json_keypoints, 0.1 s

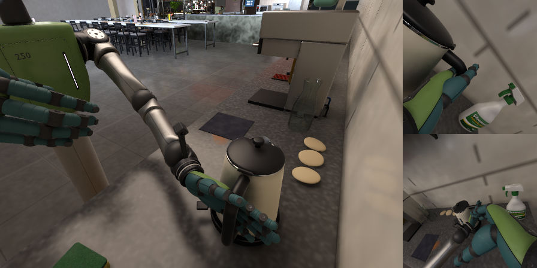R 579 -161 357, -1 85 -52, 100 -2 -6, 96, tips 15 -12 123, 21 106 124, 4 106 125, -13 107 122, -28 104 102. L 812 -132 163, 39 -92 -3, -92 -39 1, 45, tips 68 -89 85, 32 -145 95, 6 -154 102, -23 -148 93, -50 -124 82. Camera 888 -273 470, -44 70 -56, 85 53 -1
{"right": {"points": [581.0, -263.1, 420.0, 521.5, -159.7, 360.6, 637.3, -161.9, 353.9], "thumb": [14.9, -12.0, 123.1], "index": [21.1, 105.6, 124.2], "middle": [3.9, 106.3, 125.3], "ring": [-12.6, 106.7, 121.6], "little": [-28.1, 104.4, 102.2]}, "left": {"points": [764.9, -21.2, 166.2, 781.4, -144.4, 163.2, 841.7, -119.0, 162.3], "thumb": [68.5, -88.9, 85.5], "index": [31.8, -144.8, 95.2], "middle": [5.8, -154.0, 101.7], "ring": [-23.2, -147.9, 93.4], "little": [-49.5, -124.1, 81.5]}}

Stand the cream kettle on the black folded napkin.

{"right": {"points": [580.6, -262.9, 420.0, 521.1, -159.5, 360.5, 636.9, -161.7, 353.9]}, "left": {"points": [764.8, -22.1, 169.1, 787.4, -142.7, 164.2, 835.1, -122.6, 163.9], "thumb": [61.3, -100.7, 75.8], "index": [28.7, -143.9, 96.2], "middle": [4.8, -153.9, 100.7], "ring": [-19.6, -147.0, 95.4], "little": [-44.4, -123.5, 83.1]}}
